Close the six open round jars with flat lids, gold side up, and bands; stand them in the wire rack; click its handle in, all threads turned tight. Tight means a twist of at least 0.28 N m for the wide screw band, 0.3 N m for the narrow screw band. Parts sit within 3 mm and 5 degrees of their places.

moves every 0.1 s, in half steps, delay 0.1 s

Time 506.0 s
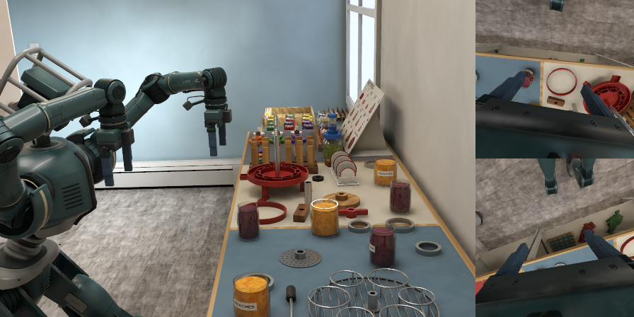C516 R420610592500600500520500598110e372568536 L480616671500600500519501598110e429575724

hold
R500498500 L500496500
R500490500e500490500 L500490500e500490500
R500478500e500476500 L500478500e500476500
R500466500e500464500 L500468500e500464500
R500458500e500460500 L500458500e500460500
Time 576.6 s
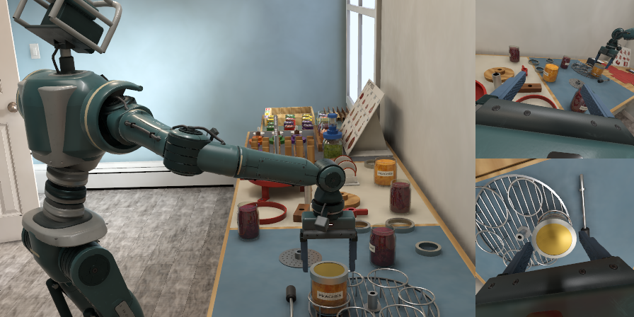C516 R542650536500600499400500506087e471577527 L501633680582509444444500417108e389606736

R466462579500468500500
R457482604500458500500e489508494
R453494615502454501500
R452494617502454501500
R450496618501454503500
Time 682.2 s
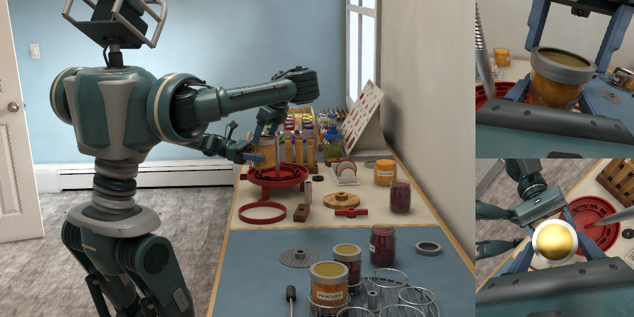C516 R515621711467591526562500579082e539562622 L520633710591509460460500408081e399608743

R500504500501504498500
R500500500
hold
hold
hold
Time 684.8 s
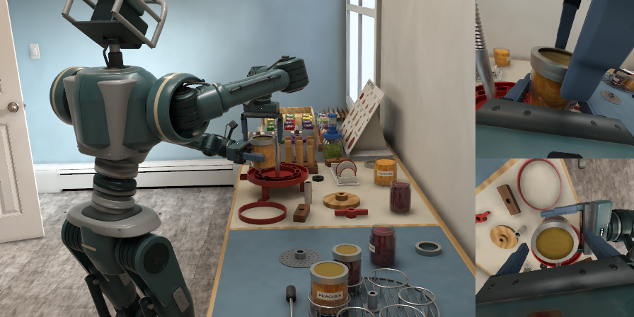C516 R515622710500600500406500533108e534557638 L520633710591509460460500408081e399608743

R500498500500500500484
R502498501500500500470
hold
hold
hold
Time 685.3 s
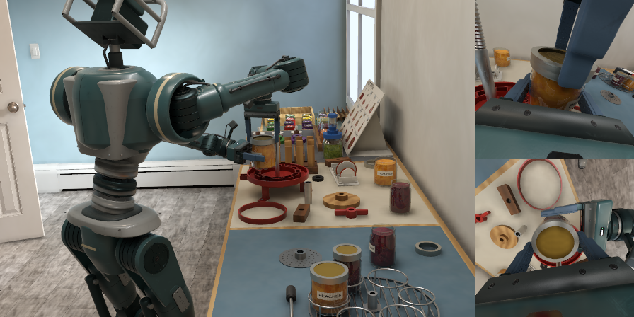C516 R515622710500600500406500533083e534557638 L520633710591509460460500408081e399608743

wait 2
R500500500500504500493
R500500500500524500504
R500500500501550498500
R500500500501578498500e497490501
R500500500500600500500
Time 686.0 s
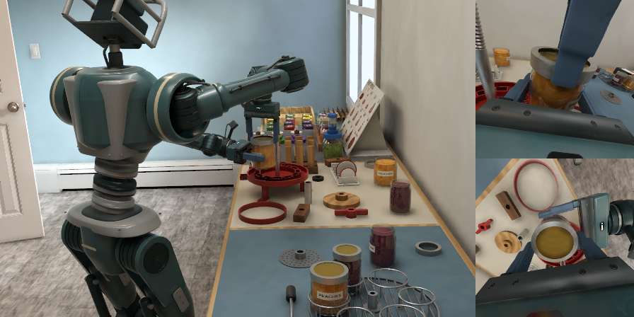C516 R515622710500600501413500549083e534557638 L521633710591509460460500408081e399608743

R500500500500612500500
R500500500500614500500e495484502
R500500500500614500500
R500498500500616500500
R500498500500616500500
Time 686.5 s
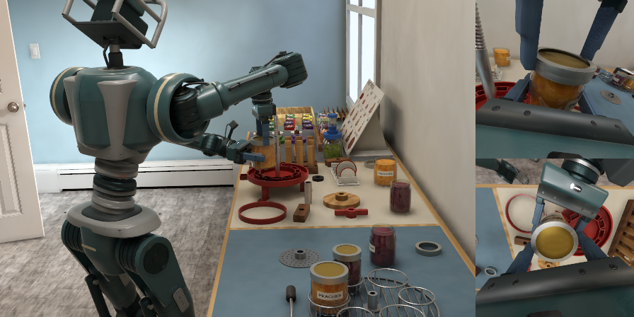C516 R515623710500600500493500600083e533553639 L520633710591509460460500408081e399608743

R500500500500614500500
R500500500500614500500e496484501
R500500500502614501500
R500500500502616501500
R500500500500616500500
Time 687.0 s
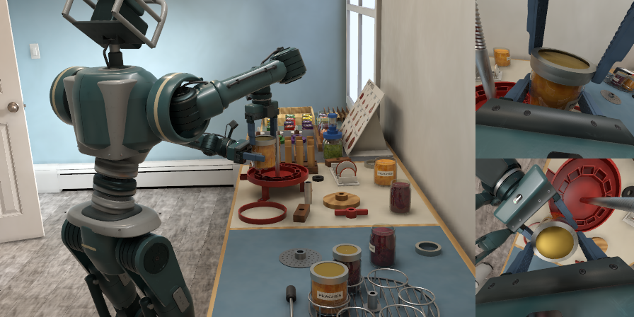C516 R515623710500600500583500556083e532550639 L521633710591509460460500408081e399608743

R500498500500614500500e492482504
R500498500500614500500
R500498500500614500500
R500500500500614500500
R500500500503616499500
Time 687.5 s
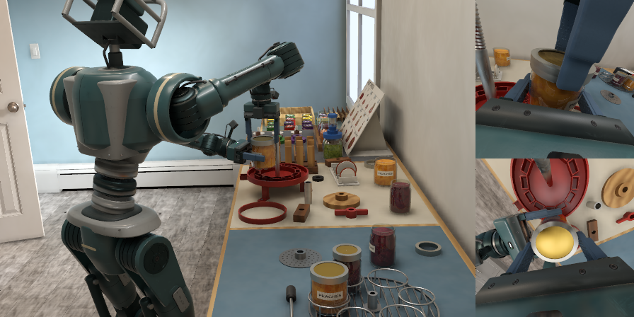C516 R515623710500600500590500456083e530547640 L520633710591509460460500408081e399608743

R500500500503616499500e490480503
R500498500500614500500
R500498500500614500500
R500498500502614501500
R500500500503614499500e498494499
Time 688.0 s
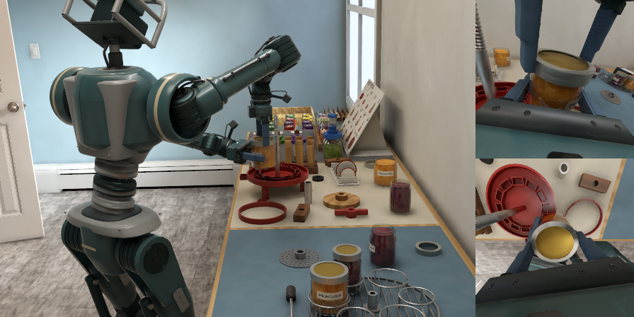C516 R515623710500600499507499400083e528542641 L521633710591509460460500408081e399608743

R500498500503614499500
R500500500502612501500
R501498503502592501500
R501498503501566498510
R502498501501536498509
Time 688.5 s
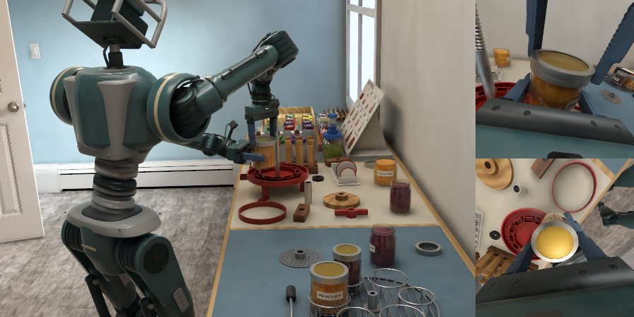C516 R515623710499600500421499439083e526540641 L521633710591509460460500408081e399608743

hold
hold
R498500499500496500500
R498500499500476500500
R498500499500450500500
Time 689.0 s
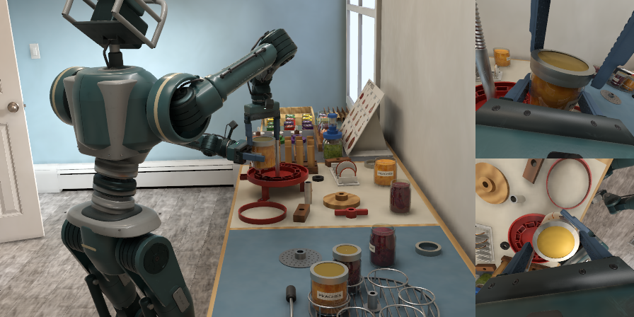C516 R515623710500600500413500451093e526539642 L520633710591509460460500408081e399608743

R498500499500420500500
R500500500500404500500
R500500500500432500500
hold
R498500499500496500500
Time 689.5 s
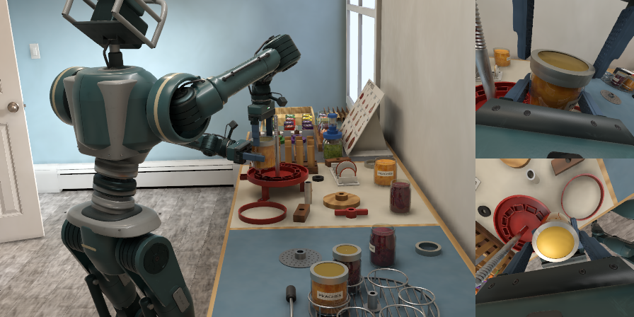C516 R515623710500600500457500410092e528542641 L520633710591509460460500408081e399608743

hold
R501500498500492500500
R501500498500452500500
R498500499500408500500e505510498
R498500499500388500500
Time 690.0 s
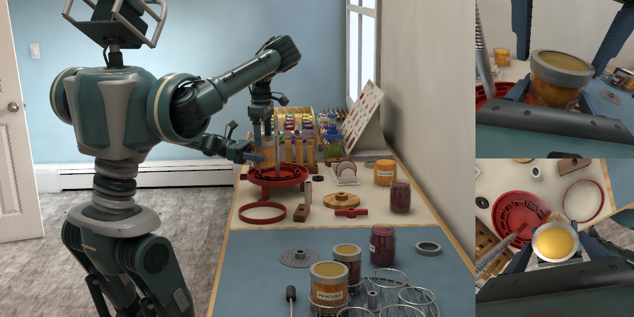C516 R515623710500600500472500404092e529543640 L520633710591509460460500408081e399608743

R500500500501384498500
R500500500500382500500
R500500500500382500500
R500500500500382500500e505512498
R501500498501382498500
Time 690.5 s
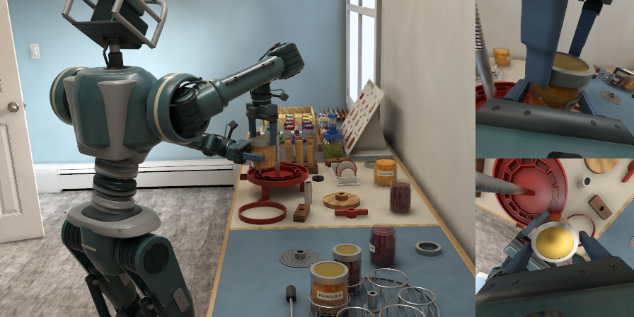C516 R515623710500600500570500428092e531548639 L520633710591509460460500408081e399608743

R498498499500382500500
R498500499500382500500
R500500500500382500500
R498500499500382500500e503508499
R500498500500382500500
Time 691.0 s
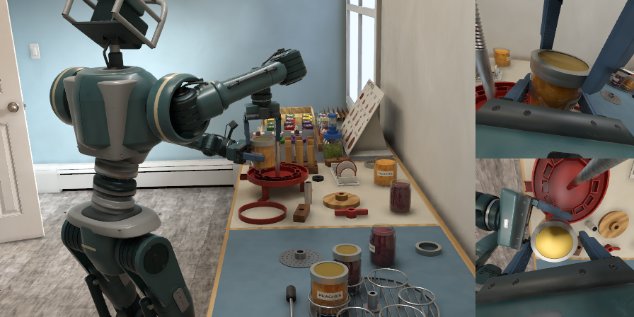C516 R515623710500600500596500528092e532552639 L520633710591509460460500408081e399608743

R500500500500382500500
R501500498500382500500
R501500498500386500500
R498500499501406498500e502506501
R497500501500432500487
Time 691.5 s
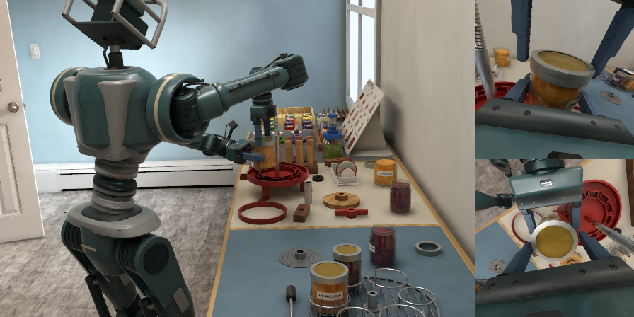C516 R515623710500600500521500598092e533555638 L520633710591509460460500408081e399608743

R497498501500462500500
R500500500
R500500500500498500492
R500500500500504500500
R500500500500524500500
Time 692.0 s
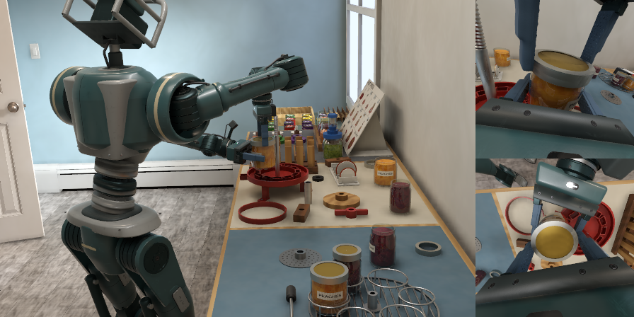C516 R515623710500600500489500599083e533556638 L520633710591509460460500408081e399608743

R498500499500548500500
R498498499500576500500e496486501
R498500499500598500500
R500500500500610500500
R500500500500612500500
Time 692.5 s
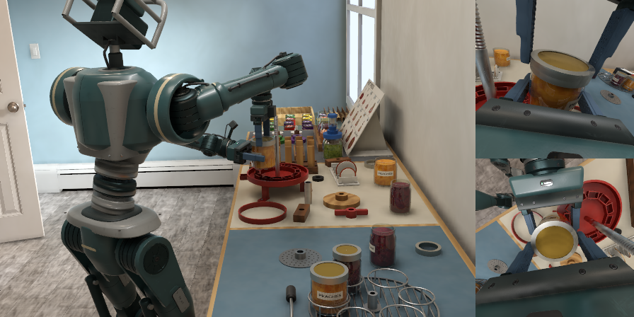C516 R515623710500600500540500592083e533554639 L520633710591509460460500408081e399608743

R500500500500612500500
R500500500500612500500
R500500500500612500500e496482501
R500500500500612500500
R499498497501612498500
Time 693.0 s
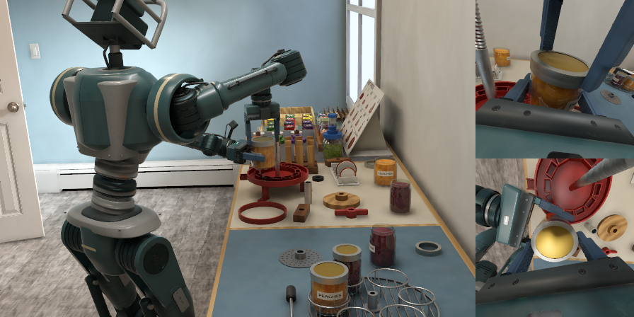C516 R515624710500600500599500514083e532551639 L520633710591509460460499408081e399608743

R499500497501610498500
R500500500502596501500
R500500500502578501500
R501500498500564500500 L502496505500492500500
R500500500500550500500e494488504
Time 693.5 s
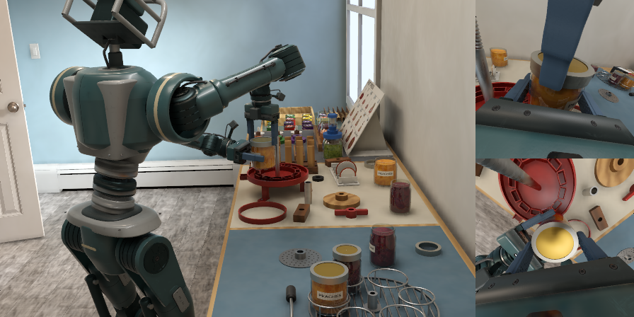C516 R515624710500600501574500433084e531549639 L520633709590509458458500409081e400607744

R500500500500536500500 L499496502501492498500
R500500500500524500500
R500500500500516500504 L501498503
R500500500500510500500
hold
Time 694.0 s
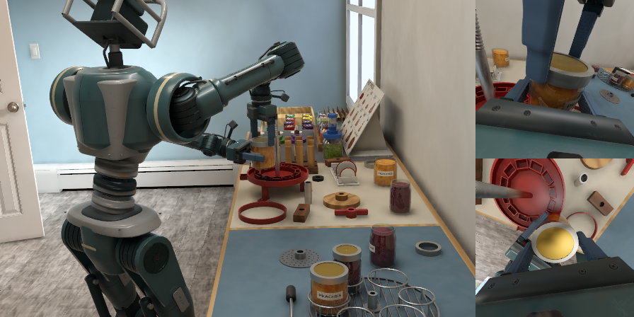C516 R515624710500600501554500416083e530547639 L520633709591509459459500409081e399608743

hold
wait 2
R499500497500504500490
hold
L499500502499500502528
R500498500
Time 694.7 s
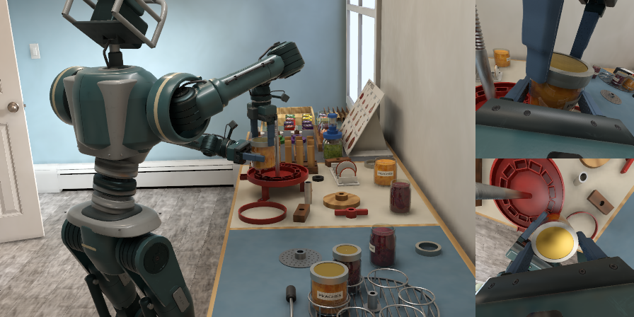C516 R515624710500600501553500415083e530547639 L520633709591509460460500408080e399608743

hold
hold
hold
L500500500500498500500
hold
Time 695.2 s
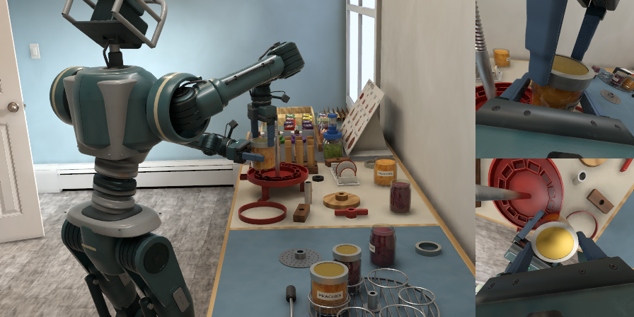C516 R515624710500600500552500414083e531547639 L520633710591509460460500409094e399607743

hold
hold
hold
R506496496
R520494490
R541492481
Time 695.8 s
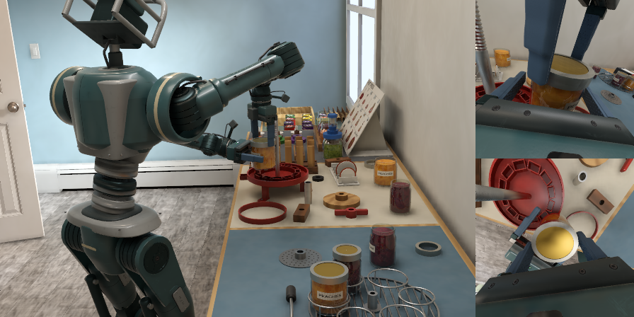C516 R515624710500600500552500415083e531547639 L520633710591509460460500408108e399608743

R560490468
R574490452500504500500
R580490437500506500500
R578492424500508500500
R573494413500510500500e516502412
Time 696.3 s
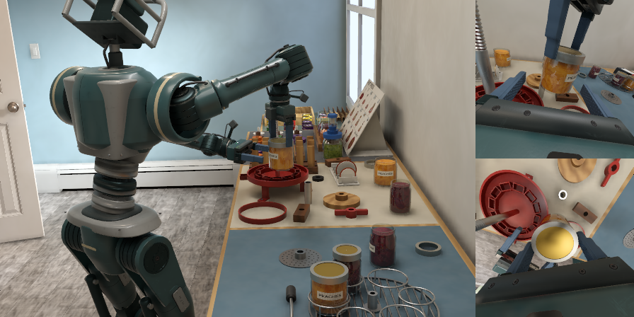C516 R532623699500600500550500413083e536548627 L520633710591509460460500408108e399608743

R570492404500512500500e512504407
R565494400500512500500e510520400
R559496398500514500500e506534398
R556498395498518499500e499534402
R553496393498520499500e490528403
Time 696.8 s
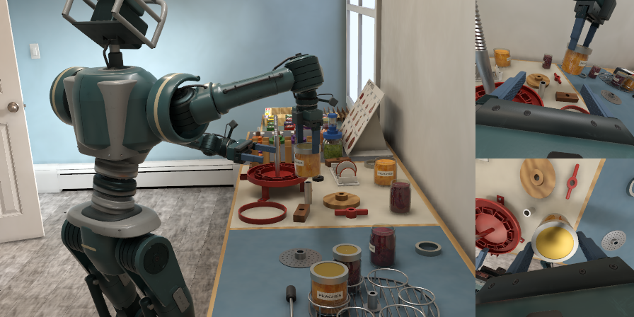C516 R550622674500600501540501408083e539553601 L520633710591509460460500408108e399608743

R547496391500522500500 L498500499
R541498389499522502500
R539498389499522502500
R539496389500524500500
R537496388500524500500
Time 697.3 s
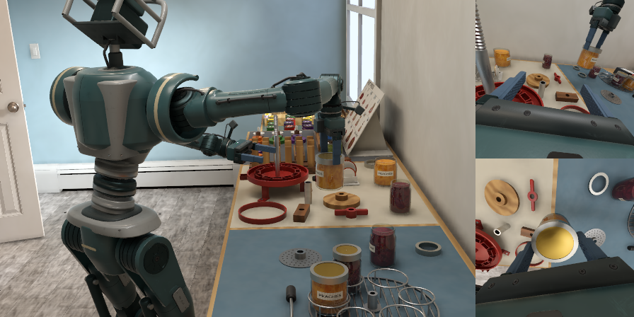C516 R562622645500600500521500402083e534562576 L520633710591509460460500408108e399608743

R537496388500524500500
R537496388500524500500
R537496388500524500500
R537496388498524499500
R538496386498526499500
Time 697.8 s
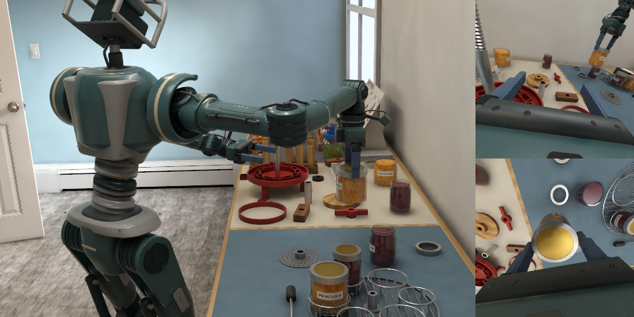C516 R572622615500600501499501400083e523574558 L520633710591509460460500408108e399608743

R539496389500526500500
R539496389500524500500
R537496388500524500500e485520488
R536500387498524499500
R531508388500526500500
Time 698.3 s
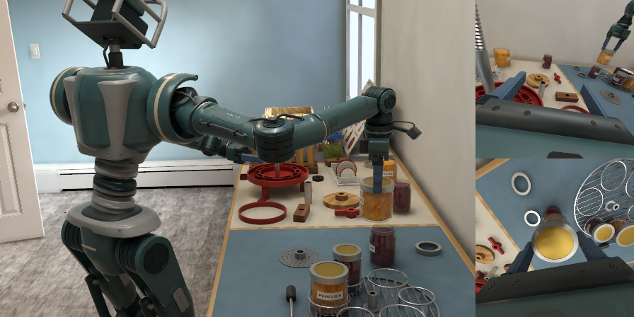C516 R582622585500600500476500403083e516580552 L520633710591509460460500408108e399608743

R519522392498528499500
R504542399499530497500
R489558418499528497500e469526480
R475564445500524500500e469528480
R472556471500516500500e470524483
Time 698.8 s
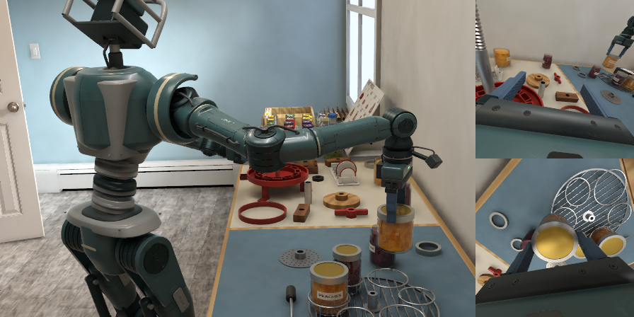C516 R585632557500600500452500412083e511584548 L520633710591509460460500408108e399608743

R477538488500510500500e477516488
R486516497e487510493
R494504500
hold
hold
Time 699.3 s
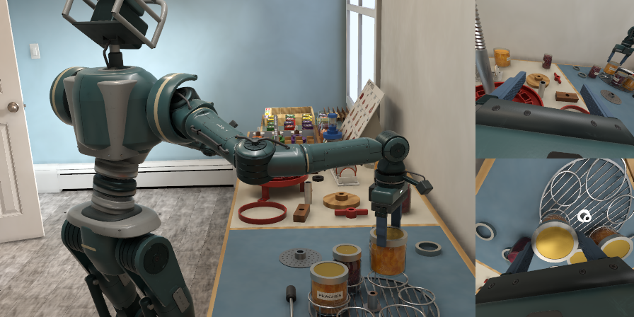C516 R580642553500600500445501417083e505589545 L520633709591509460460500408108e399608743

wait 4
R502494501
hold
hold
hold
R497500501
R499506502498500499500
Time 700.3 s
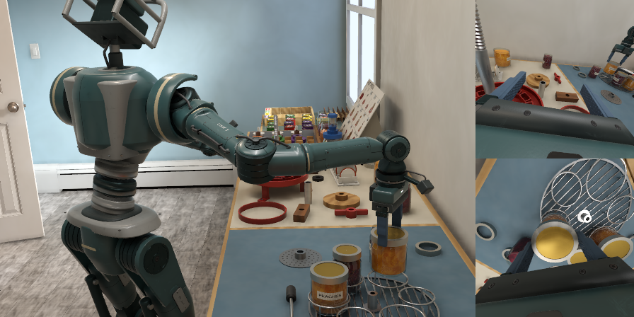C516 R581642553500600500445500416083e506588545 L520633710591509460460500408108e399608743

R500516500
R500524500498500499500
R500530500
R500530500
R500526500
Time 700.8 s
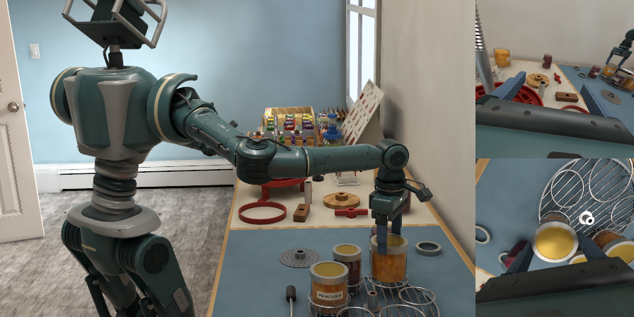C516 R581648553501600499445500417083e506589545 L520633710591509460460500408108e399608743

R498520499
R498514499e501510503
R500508500
R500504500
hold
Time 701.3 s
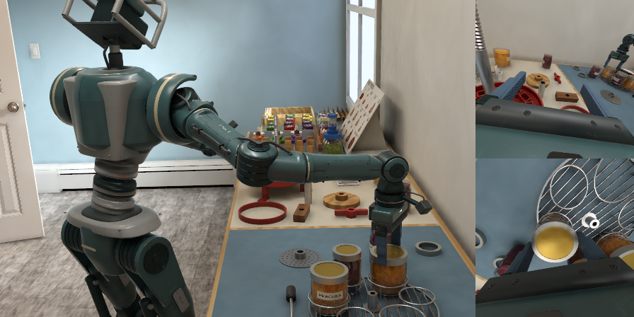C516 R581654553501600499445500416083e506590546 L520633710591509460460500408108e399608743

hold
R500496500
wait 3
R500500500500500500511
hold
hold
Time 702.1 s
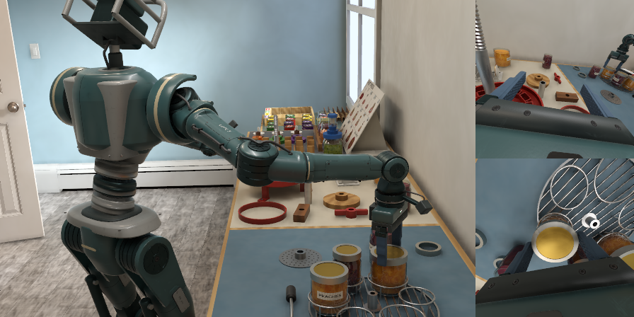C516 R581654553501600499445500416091e506590546 L520633710591509460460500408108e399608743

hold
R498496499
R498482499
R500466511500498500492
R504450536500490500500
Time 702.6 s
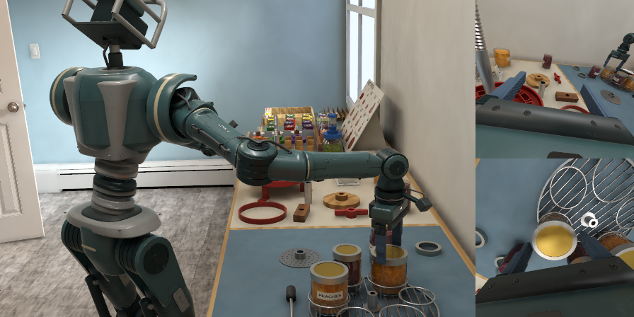C516 R581651553501600499445500417094e506590546 L520633710591509460460500408108e399608743

R508446567500480500500e518488509
R513460600500468500500e531486520
R516474618500462500500e545478529
R515482614501464503500
R512486593502470501500
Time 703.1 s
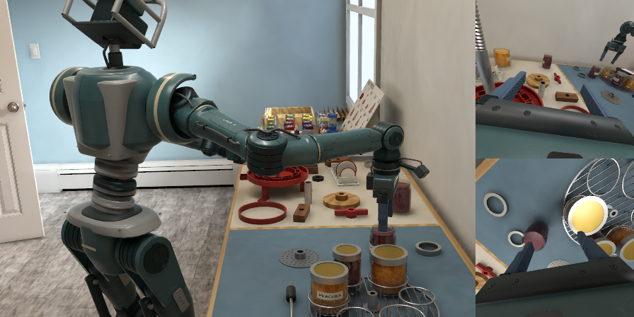C516 R584641576501600499467499406086e512586549 L520633710591509460460500408108e399608743

R507492564502480501500
R504496536502490501500
R501498515500496500500
hold
hold
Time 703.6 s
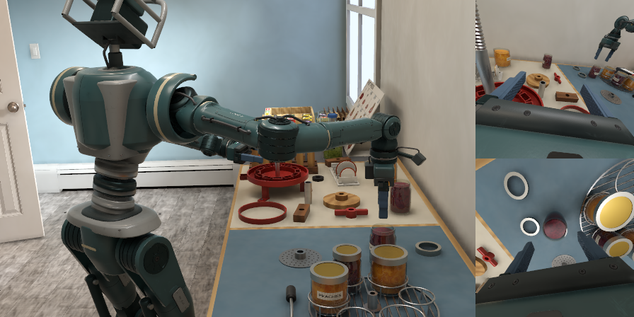C516 R585639588500600499480499402086e519580554 L520633710591509460460500408108e399608743

R501500498
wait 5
R501502498
hold
hold
hold
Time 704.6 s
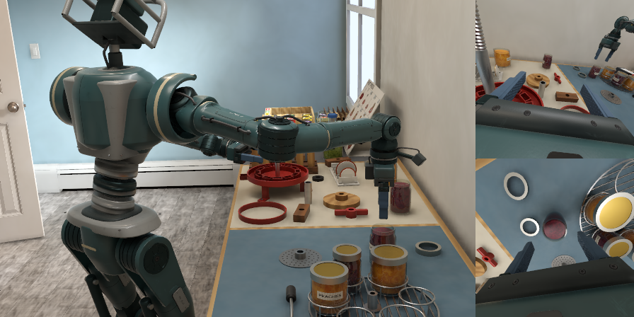C516 R585639588500600500480500402086e519580554 L520633710591509460460500408108e399608743

R500508500
R501520498
R503536497e504486501
R503544497e507480505
R503544499e508484507
R502536501e508488507
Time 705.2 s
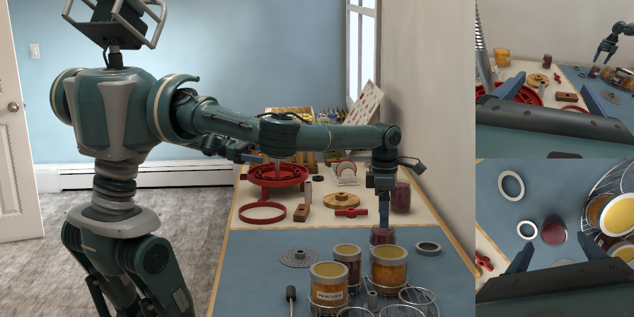C516 R585646587500600499480499402086e520578554 L520633710591509460460500408108e399608743

R502530501e506488506
R500524500
R500516500
R500510500
hold
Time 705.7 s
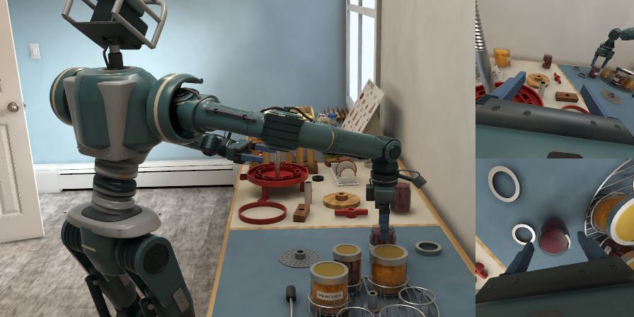C516 R586654587500600500480500402086e522575556 L520633710591509460460500408108e399608743

hold
R500500500
hold
R500500500500500500460
R500500500500500500460
R500500500500500500460
R500500500500500500460
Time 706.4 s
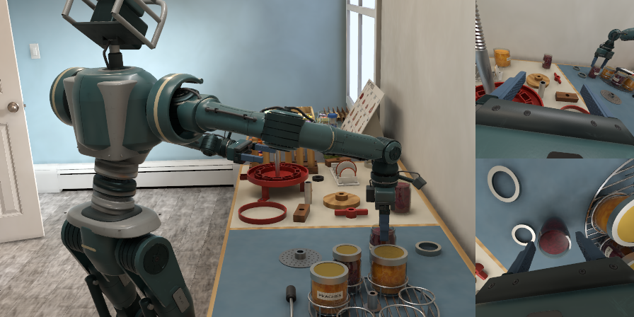C516 R586654587500600500480500402075e522575556 L520633710591509460460500408108e399608743

R500500500500500500460
R500500500500500500460
R500498500500500500490 L497500501500500500490
R500490500500500500490 L489500502
R500476500500500500490 L473500505
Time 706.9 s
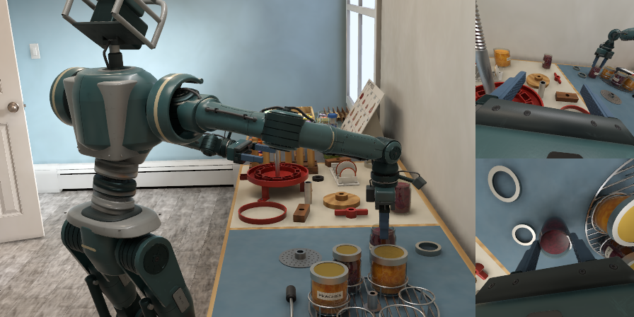C516 R586654587500600500480500402059e522575556 L520633710591509460460500408105e399608743

R498454506502496501500 L448498509
R492440516502488501500 L427498514
R481436542500466500500 L418500516
R472440567501446498500 L416500515
R467448586501432498500 L415500512
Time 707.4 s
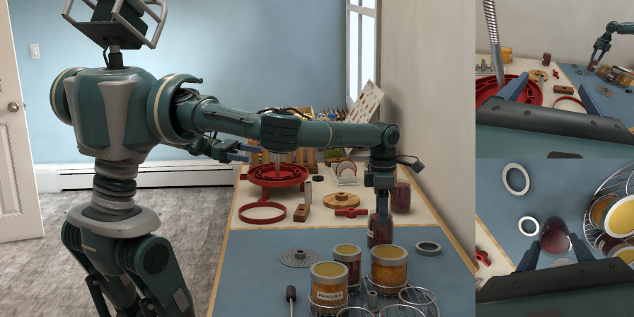C516 R584643591500600500491500400059e520576555 L506633712591509460460500408098e384608747

R463456593500424500500 L415500512
R460460596500422500500 L417500513
R460460596502422501500 L416498515
R460460594500422500500 L416498515e422474498
R462458595500422500500 L417500513e425472495
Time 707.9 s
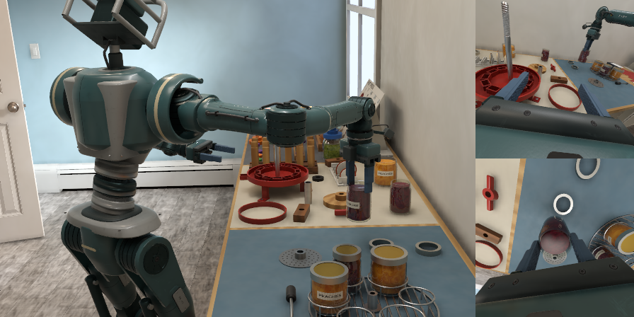C516 R574632615500600500556500417059e524573559 L483633716591509460460500408098e362606748

R462458597500424500500 L428500513e436476490
R462458597502424501500 L439500510e446480490
R460458594500422500500 L458500506e465484492
R460458594500422500500 L475502504e479492495
R462458597502422501500e527464569 L489500502e492496497
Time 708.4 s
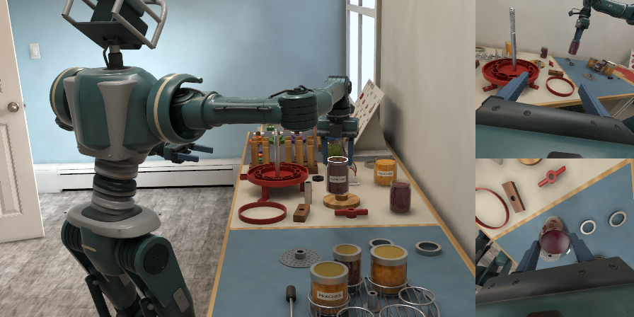C516 R564621641500600500597500475059e533567573 L466633719591509460460500408098e346600746

R463460593502424501500e521464571 L496500501498500499500e498498499
R467462582501432498500e516468563
R470470568501444498500
R479478548500462500500
R487486529500476500500
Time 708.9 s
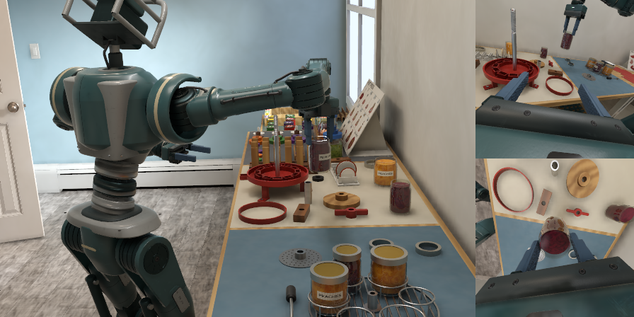C516 R555612663501600500592500538059e538559590 L464633719591509460460500408098e345599746

R495492513500488500500
hold
hold
hold
B503502501
B510507502
